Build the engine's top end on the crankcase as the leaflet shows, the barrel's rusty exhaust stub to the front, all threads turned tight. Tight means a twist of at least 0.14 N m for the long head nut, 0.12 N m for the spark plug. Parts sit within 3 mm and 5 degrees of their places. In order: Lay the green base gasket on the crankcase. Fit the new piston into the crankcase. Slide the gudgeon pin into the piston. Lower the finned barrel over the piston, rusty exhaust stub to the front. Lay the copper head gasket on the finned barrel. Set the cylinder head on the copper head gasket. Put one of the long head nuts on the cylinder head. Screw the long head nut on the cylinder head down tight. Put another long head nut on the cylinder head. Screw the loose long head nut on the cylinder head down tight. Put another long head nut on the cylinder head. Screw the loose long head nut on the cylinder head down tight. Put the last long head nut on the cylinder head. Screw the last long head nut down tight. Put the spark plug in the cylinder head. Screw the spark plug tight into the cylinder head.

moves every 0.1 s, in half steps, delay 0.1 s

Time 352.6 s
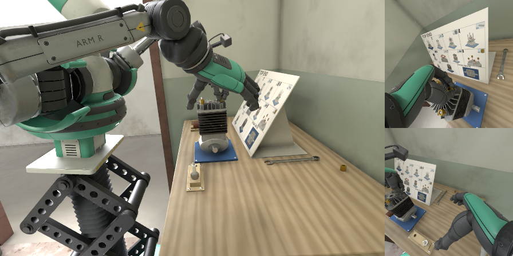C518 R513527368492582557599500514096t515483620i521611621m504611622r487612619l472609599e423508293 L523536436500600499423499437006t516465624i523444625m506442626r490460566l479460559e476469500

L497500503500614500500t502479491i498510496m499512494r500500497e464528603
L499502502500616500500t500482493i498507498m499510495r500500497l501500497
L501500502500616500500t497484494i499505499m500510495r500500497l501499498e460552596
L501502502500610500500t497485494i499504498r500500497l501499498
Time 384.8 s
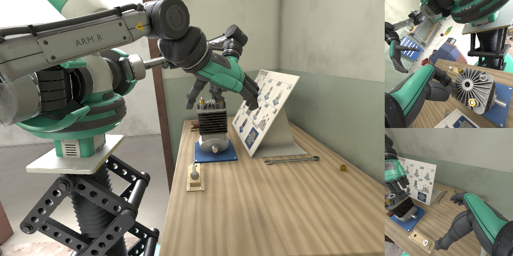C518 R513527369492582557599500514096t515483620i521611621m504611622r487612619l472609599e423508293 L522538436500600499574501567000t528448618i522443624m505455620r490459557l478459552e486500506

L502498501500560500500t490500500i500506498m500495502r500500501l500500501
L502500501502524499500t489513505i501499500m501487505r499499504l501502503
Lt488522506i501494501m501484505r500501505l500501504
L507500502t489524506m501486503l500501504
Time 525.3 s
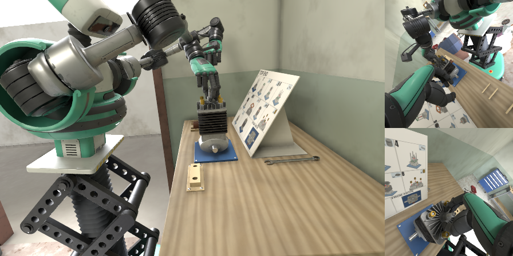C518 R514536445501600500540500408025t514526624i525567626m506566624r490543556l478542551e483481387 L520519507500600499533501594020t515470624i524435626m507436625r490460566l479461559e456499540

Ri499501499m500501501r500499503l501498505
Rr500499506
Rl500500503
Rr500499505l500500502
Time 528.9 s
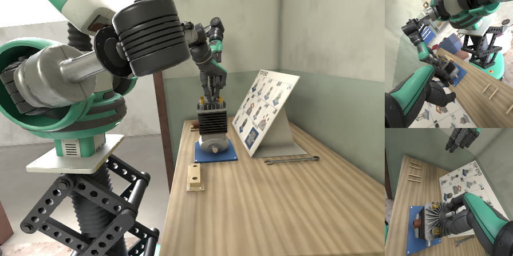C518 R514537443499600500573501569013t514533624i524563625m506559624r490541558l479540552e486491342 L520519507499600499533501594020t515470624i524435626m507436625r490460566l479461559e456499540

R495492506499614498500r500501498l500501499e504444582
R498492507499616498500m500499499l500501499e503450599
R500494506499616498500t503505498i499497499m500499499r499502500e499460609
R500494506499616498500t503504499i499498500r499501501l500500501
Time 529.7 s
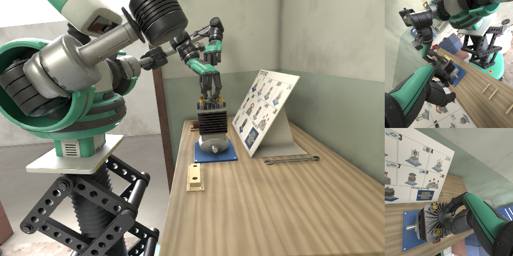C518 R513536444499600500562501421015t515532624i524563625m506561625r490542558l479541553e485481381 L520519507500600499533501594020t515470624i524435626m507436625r490460566l479461559e456499540

R503498503499556498500t500501500i499500500m500499500
Rt499498500i499500500m500501500
R502498499500504500500t500497500i500501500
Rt501497500i500502500m500502500l500500501
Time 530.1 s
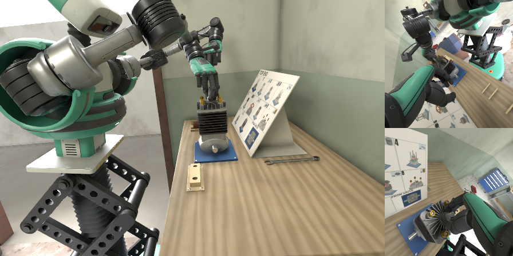C518 R513536444500600500541500409018t514531624i523564625m506563625r490542557l478541552e484482386 L520519507500600499533501594020t515470624i524435626m507436625r490460566l479461559e456499540

R501500502t501497500i500503500m500502500
Rt501497500m500503500
Rt500498500i500501500
hold
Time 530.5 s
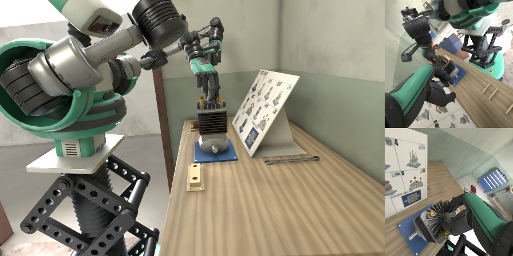C518 R514536445500600500540500408025t515527624i523567625m506566625r490542557l478541552e484482387 L520519507500600499533501594020t515470624i524435626m507436625r490460566l479461559e456499540

Rm500501500r500499502l500500502
Rm500501500r500500504l501498503
Rm500501500r500499503l501498503
Rl501499503
Rr500500502l501499502
Rr500500502l500500502
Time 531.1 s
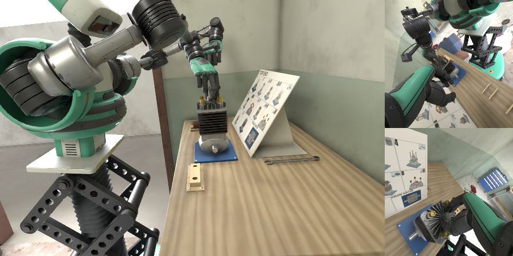C518 R514536445500600500540500408026t515527624i523567625m506567625r490541562l479539557e484482387 L520519507500600499533501594020t515470624i524435626m507436625r490460566l479461559e456499540

Rr500500502l500500502
Rr500500502
R499500498500482500500r500500502l500500502
R499500498500440500500r500500502
R499498498500402500500e505474427
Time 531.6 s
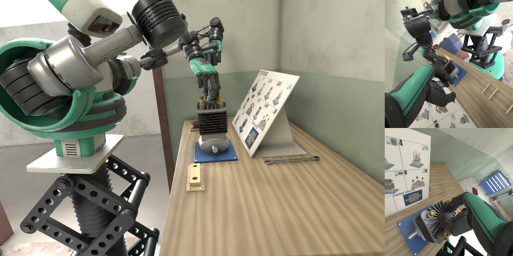C518 R514536445500600500549500413026t515526624i523567625m506567625r490541564l478539559e484481386 L520519507500600499533501594020t515470624i524435626m507436625r490460566l479461559e456499540

R499496498499386498500r500499501
R499496496501386498500
R499498498502386499500e504504394
R499500498500386500500
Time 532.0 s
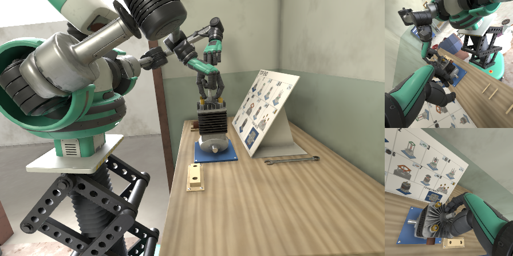C518 R513536444500600500599500486026t515526624i523567625m506567625r490540566l478539560e485478363 L520519507500600499533501594020t515470624i524435626m507436625r490460566l479461559e456499540

R501500498500384500500
R501500498500386500500e499546406
R501500498502390499500
R501502498502396499500
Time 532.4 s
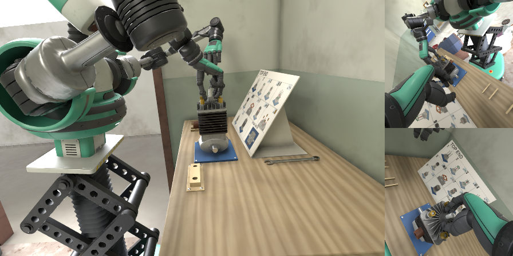C518 R513536444500600499578500563026t515526624i523567625m506567625r490540566l478539560e485487344 L520519507500600499533501594020t515470624i524435626m507436625r490460566l479461559e456499540

R504502499501398502500
R504502499501400502500
R504502501501396502500e519576515
R502502499500390500500t500502500i501498500m500498500
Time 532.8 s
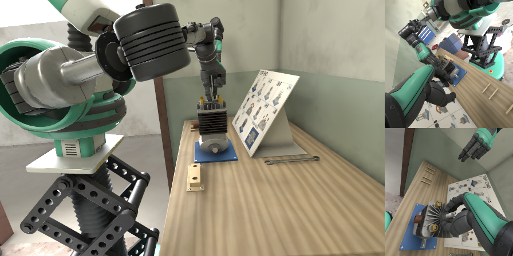C518 R514536444500600499515501599026t515526624i523567625m506567625r490540566l478539560e488500341 L520519507500600499533501594020t515470624i524435626m507436625r490460566l479461559e456499540

R501504502500384500500t500505500i501495500m500495500
R501502502500384500500i500495500m500495500
R501502502500384500500t501503499i499498499m500499499
R499502502500390500500t501511497i499494498m500496498r500500498l501501498
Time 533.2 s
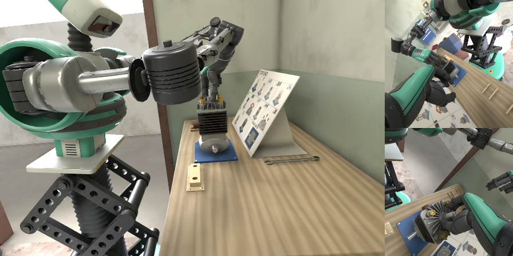C518 R514536444500600500445500584018t515531624i524564626m506563625r490540566l478539560e491508353 L520519507500600499533501594020t515470624i524435626m507436625r490460566l479461559e456499540

R498500501500458500500t502518494i499490497m500492497r500500497e502494541
R499498498500548500500t503525490i498486495m499489495l501500497
R498498494499602498500i498488496m499492496r500500497l501500497
R498496494500614500500t503520493i498489497m500495498r500500497e484486396
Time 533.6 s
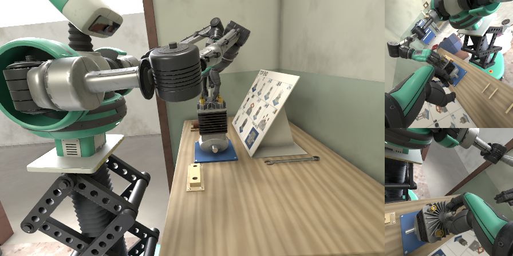C518 R514537444500600500447500585012t514534623i524563625m505559623r490540562l479539557e492509355 L520519507499600499533501594020t515470624i524435626m507436625r490460566l479461559e456499540

R498496499500614500500t503515495i498490497m500496499r500500497l500500498
R498496501502612499500t504515495i498489497m500495498r500500497l500500498
R496494501502610499500t504514495i498491497m500495498l500500498e477442452
R496494501502606499500t504511497i499493498m500497499r500501497l500501498
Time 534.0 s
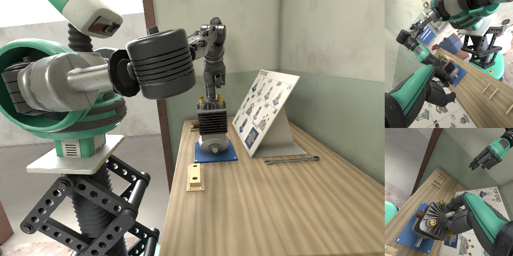C518 R514537444500600499525501597012t514534623i524563625m506559624r491540559l479539554e487500340 L520519507500600499533501594020t515470624i524435626m507436625r490460566l479461559e456499540

R497494503500606500500t504509498i499494499m501498500l500501498
R497494503500608500500t504508498m500499500
R497492503500612500500t504506499i499495499r499501499l500501499e499434559
R497494505499614498500t504504499i499497499m500501500r499502499e501438581
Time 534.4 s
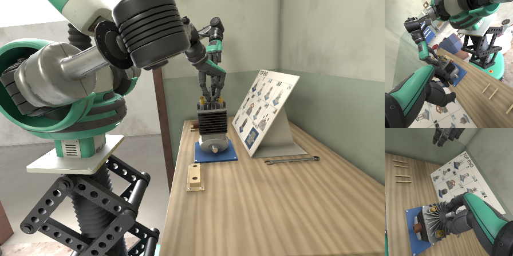C518 R514537443499600500580501560014t514532624i524562626m506560624r491541557l479540552e486491342 L520519507499600499533501594020t515470624i524435626m507436625r490460566l479461559e456499540

R497494505499616498500t504503499r499501501l500501500
R499496504500616500500t503503499i499499499m501501500r500500502l500500502e502468610
R499496504498616501500t503502499r500499503l501499503
R499498504496616501500t503506498i500498499m500498499e490484614
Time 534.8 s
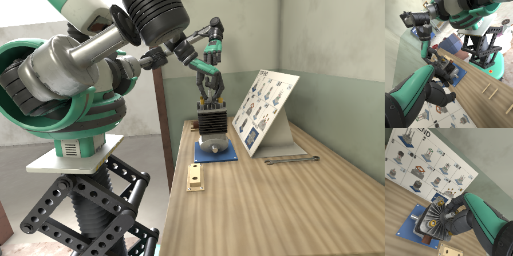C518 R513536444500600501598501481017t514530624i523562625m506562625r490542558l478541553e487481360 L520519507500600499533501594020t515470624i524435626m507436625r490460566l479461559e456499540

R501500504498618501500t504511497i500496499m500496498l501500500e486494606
R501500502498618501500t504516495i499493498m499493497r500501499
R501500502498596501500t502509498i499496499m500496499l500500499e488514579
R501500502498552501500t500499500i499500500m500500501r500499500l500500501
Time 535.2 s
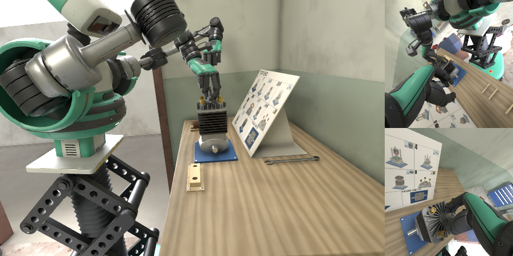C518 R513536444501600501547500412015t515532624i523562625m506562625r490542559l479541553e484481385 L520519507500600499533501594020t515470624i524435626m507436625r490460566l479461559e456499540

Rt500498500i500501500m500501500r500499501
Rt501497500i500502500m500502500
Rt501497500i500503500m500503500
hold
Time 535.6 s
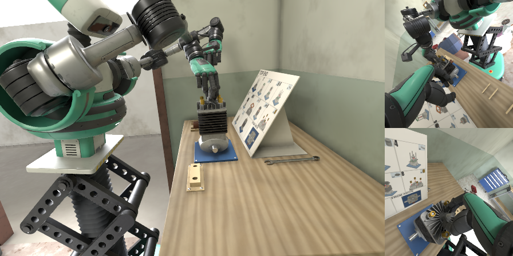C518 R514536444501600500540500408020t514529624i523564625m506564625r490541560l478541555e484482386 L520519507500600499533501594020t515470624i524435626m507436625r490460566l479461559e456499540

Ri500502500
Ri500502500m500502500r500500502l500499502
Rr500499503l501498503
Rt500499501r500498503
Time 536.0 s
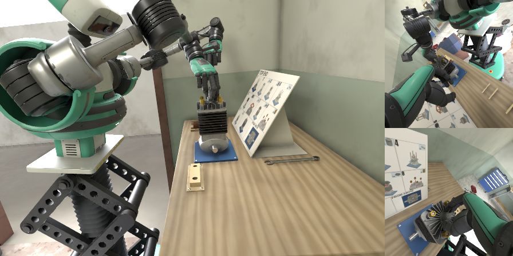C518 R514536444501600500540500408025t515527624i523567625m506567625r490541562l478540556e484482387 L520519507500600499533501594020t515470624i524435626m507436625r490460566l479461559e456499540

Rr500499503l501499502
Rl500500502
hold
Rr500501501
Rr500501501
R499500498500478500500
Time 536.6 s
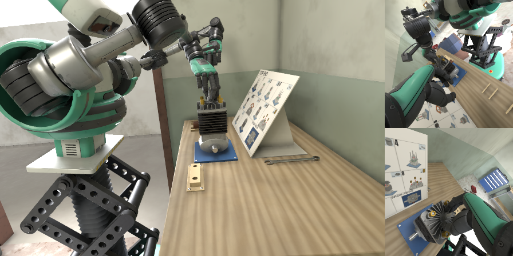C518 R514536444500600500540500408026t514526625i523567625m506567625r490540565l479539559e484482387 L520519507500600499533501594020t515470624i524435626m507436625r490460566l479461559e456499540

R499498498500436500500r500500501
R499498498500400500500e506476429
R499498498500386500500
R499498496500384500500
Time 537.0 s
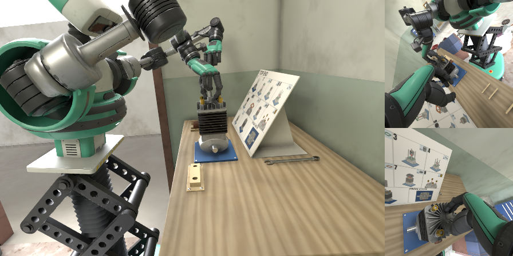C518 R514536444500600500586500449026t514526625i523567625m506567625r490540566l479539559e485478373 L520519507500600499533501594020t515470624i524435626m507436625r490460566l479461559e456499540

R499498498500386500500e505506390
R499498498500386500500
R499500498500386500500e498530396
R501500498502386499500
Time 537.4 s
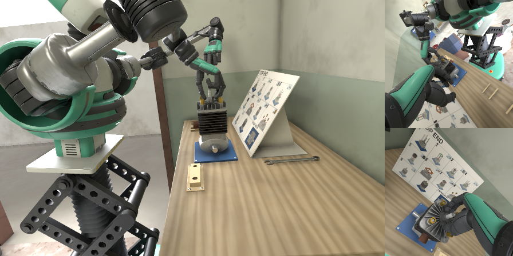C518 R513536444500600499598501519026t514526625i523567625m506567625r490540566l479539559e485480357 L520519507500600499533501594020t515470624i524435626m507436625r490460566l479461559e456499540

R501500498502390499500
R503502497502396499500
R504502499501400502500
R504502501501400502500
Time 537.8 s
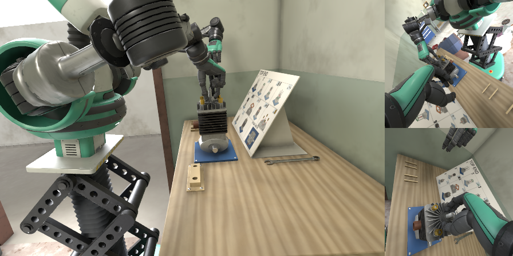C518 R513536444500600499548501588026t514526625i523567625m506567625r490540566l479539559e486493340 L520519507500600499533501594020t515470624i524435626m507436625r490460566l479461559e456499540

R504502501501394502500e520578519
R502504499501388502500t501504500i500498500m500498500
R500504500501384502500t501506500i500495500m500495500
R501502502502384499500m500495500
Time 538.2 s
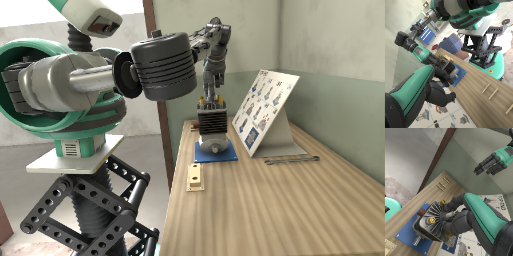C518 R514537444500600499481501598023t515528625i523566625m506566625r490540566l479539559e489505344 L520519507500600499533501594020t515470624i524435626m507436625r490460566l479461559e456499540

R499502502502384499500t500504499i500499500m500499500
R499502502500394500500t501511496i500495498m500497498r500500498l500500499e509490608
R498500501499468498500t501517494i499492497m500493497r500500497l501500497
R499498498499556498500m500493497r500500497
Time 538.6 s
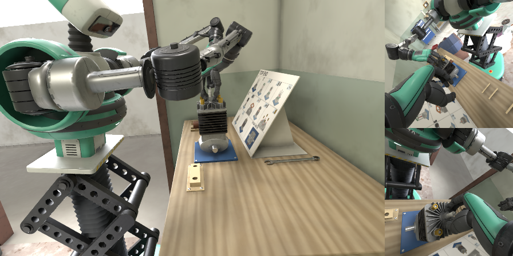C518 R514537444499600500419499559016t516532624i524564625m506562624r490540565l479539559e493508364 L520519507500600499533501594020t515470624i524435626m507436625r490460566l479461559e456499540

R499496496499604498500t501520493i498491497m500494498r500500497l501501497
R499496496500614500500r500500497e483484401
R498494499500614500500t504518494r500500497l500500498
R498494501502612499500t504515495m500495498r500500497l500500498
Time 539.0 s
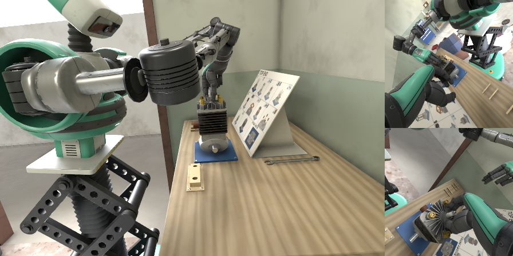C518 R514537444500600499477501597013t514534624i523564625m506561624r490540561l479540555e491508349 L520519507500600499533501594020t515470624i524435626m507436625r490460566l479461559e456499540

R498494501502610499500t504514495i499492498m500496498l500500498
R496492501502608499500t503513495i499493498m500497498r500501497l500501498e483434484
R497492503502606499500t502512496m500498499l500501498e487428506
R497492505501608498500t503511496i499494498e493428533
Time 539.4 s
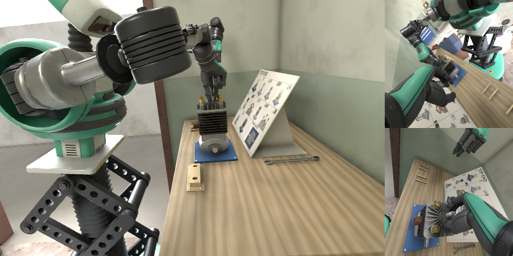C518 R514537443499600500553501585014t514534624i523564625m506561624r491541558l479540552e487497340 L520519507499600499533501594020t515470624i524435626m507436625r490460566l479461559e456499540

R497492505499612498500t503512496r499501499l500501499
R499492504499614498500t504513496
R500492506499616498500t504515495i499492498m499495498r499501499e502452598
R500492506498616499500t505516495r500502499e500464611
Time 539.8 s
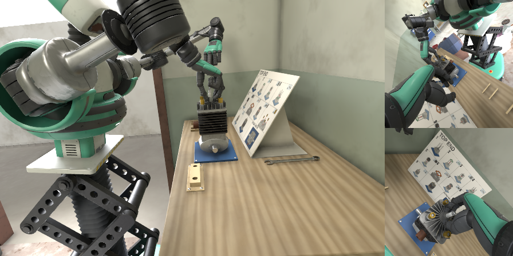C518 R513537443499600501600501510014t514533624i523563625m506561624r490542556l478541551e487483355 L520519507500600499533501594020t515470624i524435626m507436625r490460566l479461559e456499540

R502492506498616501500e497480616
R502494506498616501500t506515496i499493498m500496499e489484610
R501494504498616499500t506514496i499494498m500497499
R503494503498616499500t506513496e486510594
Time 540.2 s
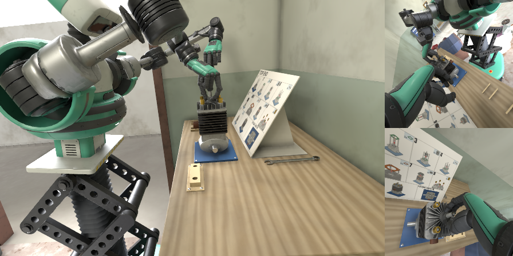C518 R513537444499600501581501441013t513533624i523563625m506561624r490543556l478541551e486480372 L520519507500600499533501594020t515470624i524435626m507436625r490460566l479461559e456499540

R503496503498592501500t503506498i500497499m500499499e486510573
R502496501500548500500t499500500i500499500
Rt500499500i500500499m500500499
R502496499t500498500i500501500m500501500
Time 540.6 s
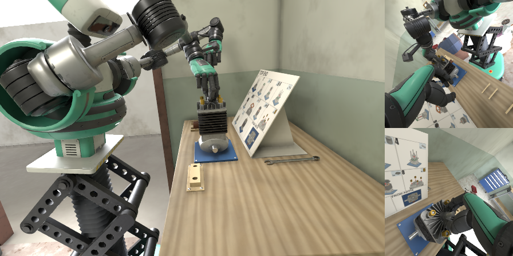C518 R513536444500600501540501408016t512532624i524564625m505562624r490543556l478541551e484482386 L520519507500600499533501594020t515470624i524435626m507436625r490460566l479461559e456499540

R501496502498500501500t501498500i500502500m500502500
Rt501498500i500503500m500502500
Rt501497500m500503500
R499500498i500501500
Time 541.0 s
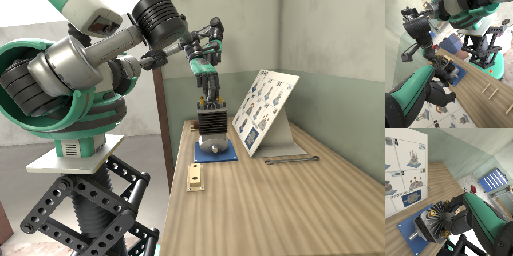C518 R513536445500600500540500408021t513530624i524566625m505565625r490543556l478541551e484482387 L520519507500600499533501594020t515470624i524435626m507436625r490460566l479461559e456499540

hold
Rt500498500r500499502l500499502
Rt501498500r500498506l501498505
Rm501501500r500499504l500499504
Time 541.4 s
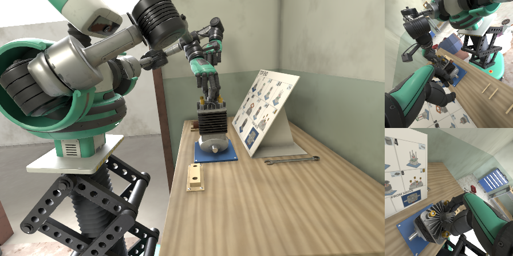C518 R513536444500600500540500408024t513527624i524567625m505566625r490542557l478541552e484482387 L520519507500600499533501594020t515470624i524435626m507436625r490460566l479461559e456499540

Rr500497504
Ri500501500r500498504l500500502
hold
hold
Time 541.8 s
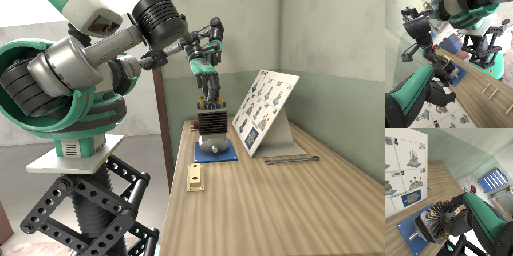C518 R513536444500600500540500408026t514526624i524568625m506567625r490539564l478540557e484482387 L520519507500600499533501594020t515470624i524435626m507436625r490460566l479461559e456499540

R500498500500454500500r500501502l500500502
R500498500500406500500
R499496496502386499500e507476412
R499498496502386499500l501500501
